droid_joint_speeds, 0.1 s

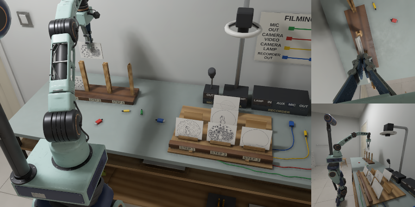R joints -14 49 -4 39 3 92 104, 658 138 319, 1 -1 -100, -100 4 -1, 4. Torso joints 422. Base. Camera -681 -492 1021, 77 18 -61, 18 -98 -5

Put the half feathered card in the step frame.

[-0.01, -0.06, -0.01, 0.33, 0.00, -0.28, -0.01, 1.00, 0.000, 0.000, 0.000, 0.00]
